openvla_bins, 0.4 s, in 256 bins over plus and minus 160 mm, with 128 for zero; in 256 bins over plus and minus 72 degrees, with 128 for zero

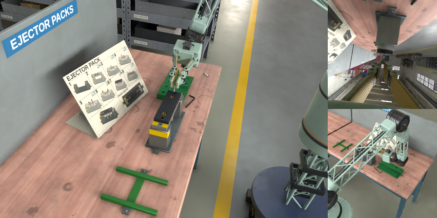R 48 -113 1174, -29 70 -65, 96 22 -18, 11. Camera 821, 6 -78 -63

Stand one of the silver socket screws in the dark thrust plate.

129 138 136 128 128 128 0
